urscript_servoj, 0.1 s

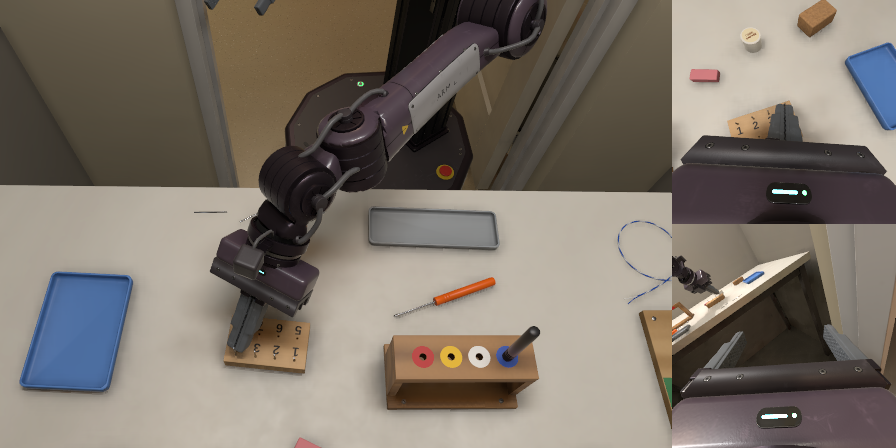R joints -21 42 -57 104 39 13 -138, 337 -85 9, 87 45 -20, 37 -86 -34, 110. L joints 17 22 3 72 -9 -51 31, 655 455 45, 60 28 -74, 42 -91 0, 1. Torso joints 773. Camera 715 679 721, -32 -37 -87, -81 59 5
servoj([-0.3744, 0.7380, -0.9993, 1.8127, 0.6725, 0.2290, -2.4137]) # right
rq_move(0) # right
servoj([0.3037, 0.3890, 0.0543, 1.2533, -0.1501, -0.8867, 0.5420]) # left
rq_move(253) # left
set_torso([0.773])

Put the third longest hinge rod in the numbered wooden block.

servoj([0.3054, 0.3886, 0.0513, 1.2452, -0.1466, -0.8802, 0.5410]) # left
rq_move(255) # left
